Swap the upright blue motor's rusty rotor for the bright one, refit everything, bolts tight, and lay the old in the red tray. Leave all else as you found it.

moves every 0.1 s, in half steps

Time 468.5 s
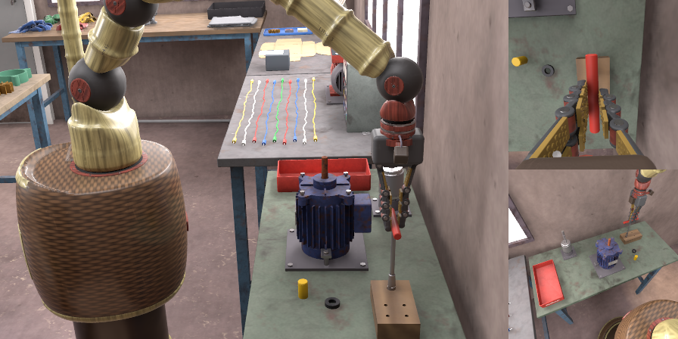C523 R560650531500600500600500494013e478526568

R499498504498490500500
R499496506500504500500
R497496505500520498500
R495496505500504498500
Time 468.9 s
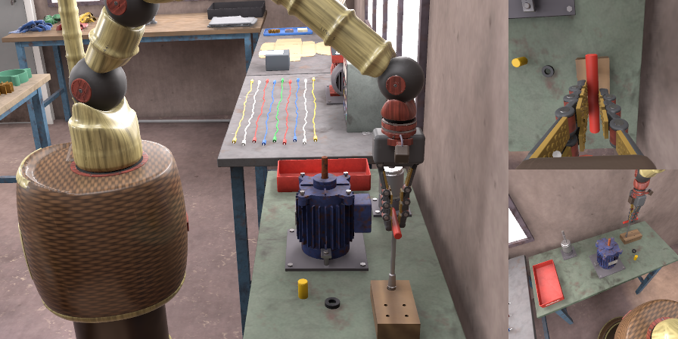C523 R560651532500600500600500491013e478526569

R492494501500484500500
R494494501500496500500
R496496499500516500500
R498496498500504500500
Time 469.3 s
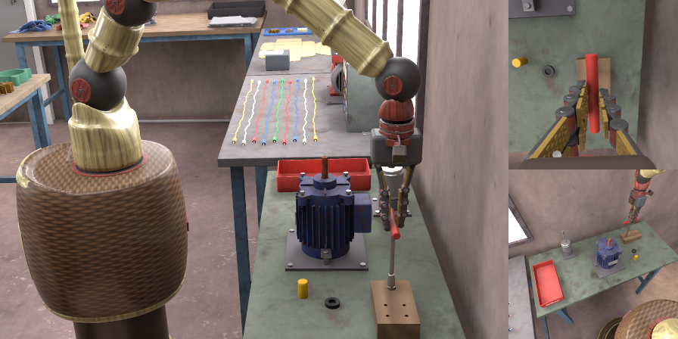C523 R559651532500600500600500493013e477526569

R498494498500484500500
R500494500500496500500
R500494500498516500500
R500496502498504500500
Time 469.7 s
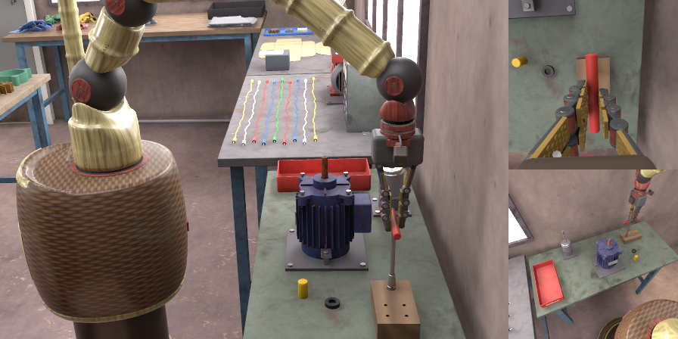C523 R560651531500600500600500491013e477526568

R499496504498482500500
R499496504498488500500
R496498503500506500500
R494500501
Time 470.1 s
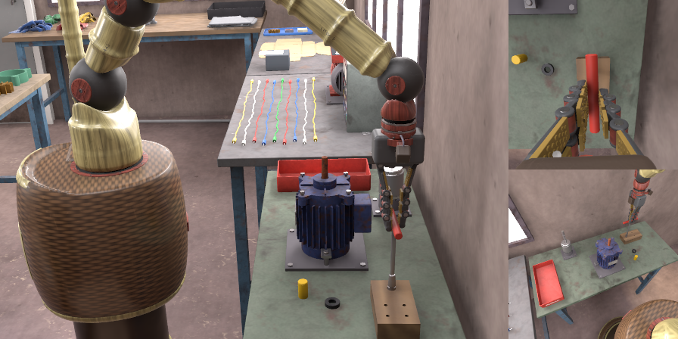C523 R560651532500600499600500496013e478526569

R496500501
hold
hold
R496496503
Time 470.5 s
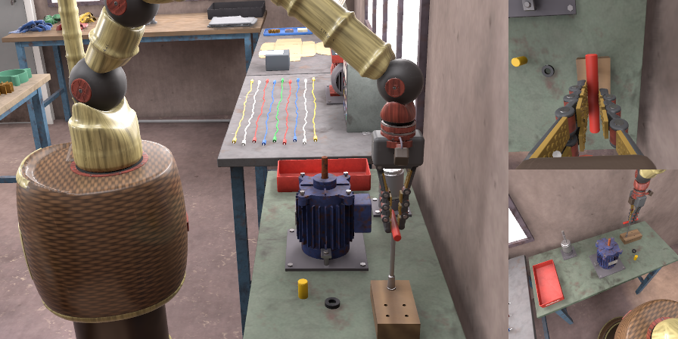C523 R560651532500600500600500494013e478527568

hold
hold
hold
R498508500
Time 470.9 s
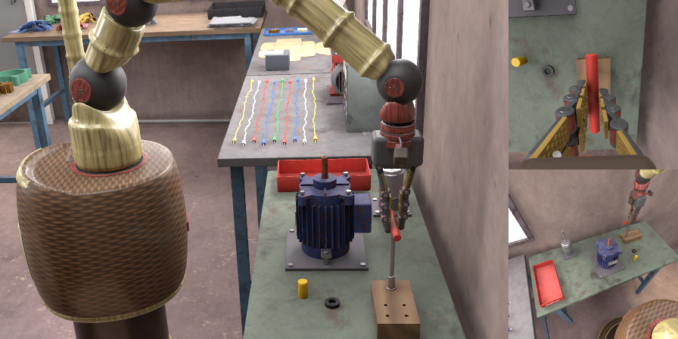C523 R560652532500600500600500494013e478526568

R498520500
R496528503
R496526503
R496520503
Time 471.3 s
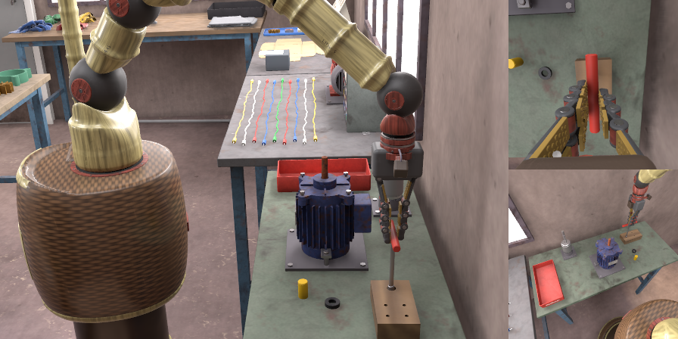C523 R560658532500600500600500494013e480529568

R498510502
R498502502
hold
hold
R496496501500502498519
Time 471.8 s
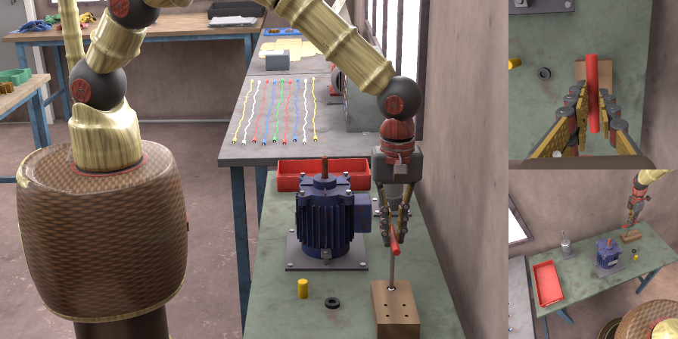C523 R560659532500600500600500494013e480530567

Re511502494
R498496500500500500500
hold
hold
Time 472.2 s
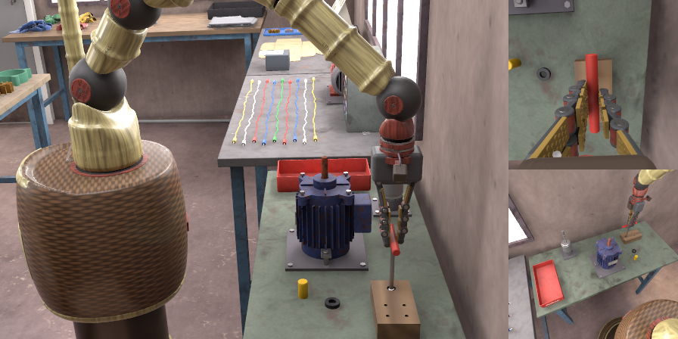C523 R560659532500600500600500493014e480530567

hold
R496496503
hold
hold
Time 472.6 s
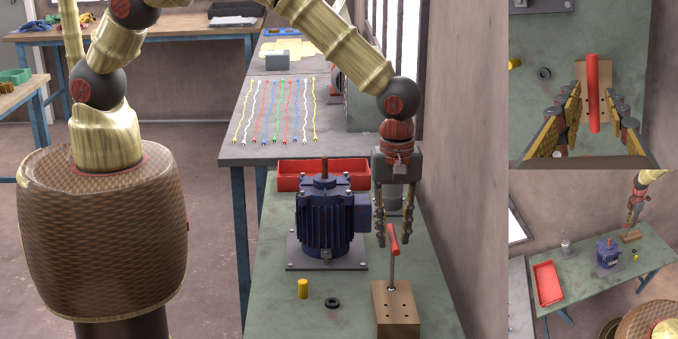C523 R559659532500600500600500493033e480530567

hold
hold
hold
hold
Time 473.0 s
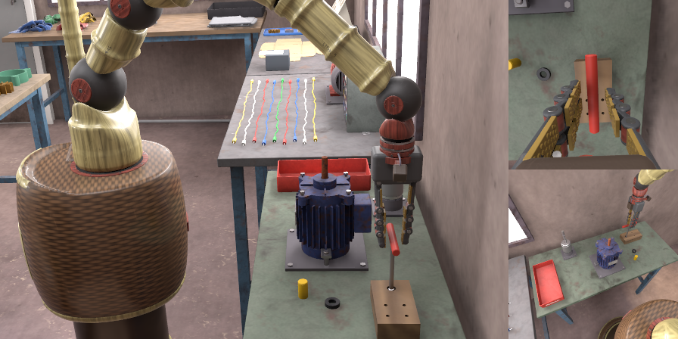C523 R560659532500600500600500493033e480530567

hold
R498472502500510500500
R496448503500520500535
R493430509500528498500
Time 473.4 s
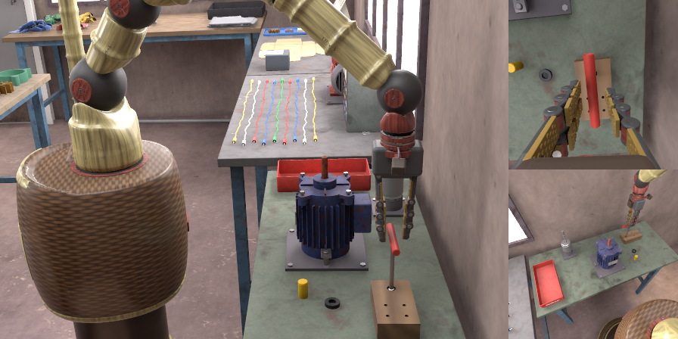C523 R560655532500600500599500486033e479527568

R487432520500532500500
R479442539500532500500
R472456559500534502500
R464466574500536502500
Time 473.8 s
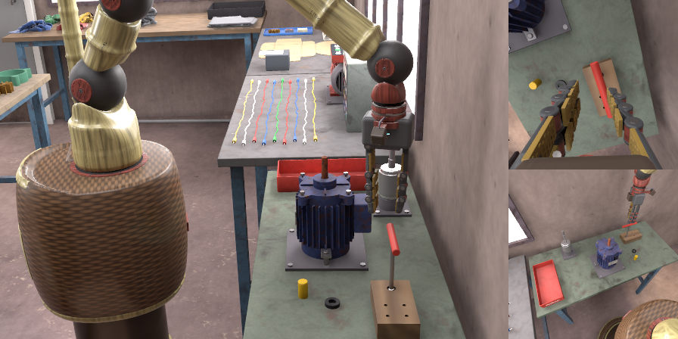C523 R556643539500600500593499463041e472518574

R459468581500538500500
R455468583500538500500
R455466583500538502500
R458468585502538502500
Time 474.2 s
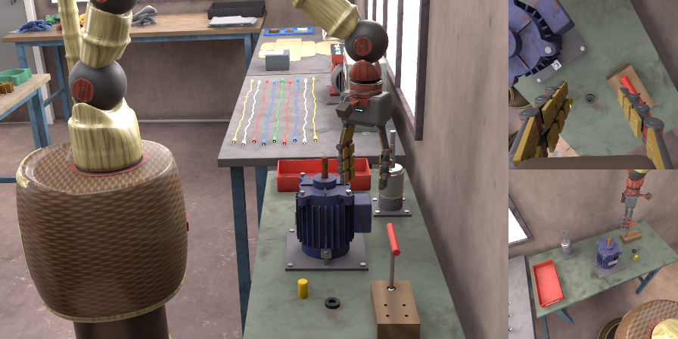C523 R547637556501600499579499439068e463509583

R460470585502538502500
R457470583502538502500
R457470583500538500500
R459468583500536500500
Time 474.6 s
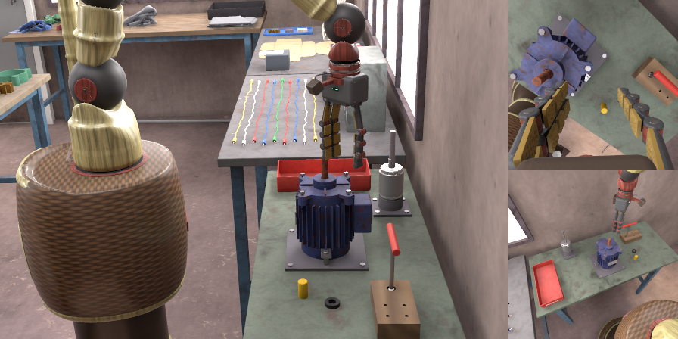C523 R539631574501600499559499419068e454502592

R461472580502536502500
R465484568502534502500
R471500553502534502500
R482524533502536502500
